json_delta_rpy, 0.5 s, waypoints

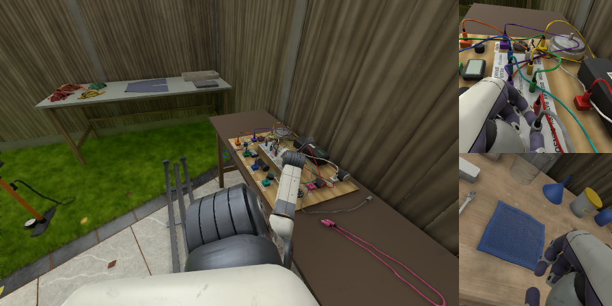R 392 -471 1064, 0 0 -100, 100 0 0, 6, tips 18 32 106, 18 62 108, 7 44 74, -10 40 66, -22 39 59. L 434 736 889, 64 28 -72, 41 -91 0, 2, tips 17 -35 106, 18 -58 109, 7 -45 62, -10 -44 55, -22 -42 50. Base. Head 85 36. Camera 57 87 1431, 7 80 -59, 100 -9 0

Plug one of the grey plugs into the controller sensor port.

{"right": {"position": {"x": 0.0, "y": 0.1, "z": -0.2}, "thumb": {"thumb_x": -0.1, "thumb_y": -0.2, "thumb_z": 0.1}, "index": {"index_x": 0.0, "index_y": -0.4, "index_z": -0.4}, "middle": {"middle_x": 0.0, "middle_y": 0.4, "middle_z": -0.2}, "ring": {"ring_x": 0.0, "ring_y": 0.0, "ring_z": -0.4}, "little": {"little_x": 0.0, "little_y": 0.0, "little_z": -0.2}}, "left": {"position": {"x": 12.1, "y": 4.5, "z": -22.3}, "rotation": {"roll": 1.1, "pitch": -1.2, "yaw": 0.0}, "grip": 0.00, "thumb": {"thumb_x": 1.4, "thumb_y": -14.3, "thumb_z": -8.6}, "index": {"index_x": 3.0, "index_y": 14.0, "index_z": -8.9}, "middle": {"middle_x": 0.0, "middle_y": 0.1, "middle_z": 0.2}, "ring": {"ring_x": -0.1, "ring_y": -0.3, "ring_z": -0.3}, "little": {"little_x": 0.6, "little_y": 0.4, "little_z": 0.5}}, "base": {"forward": 0.0, "left": 0.2, "turn_left": 0.0}}
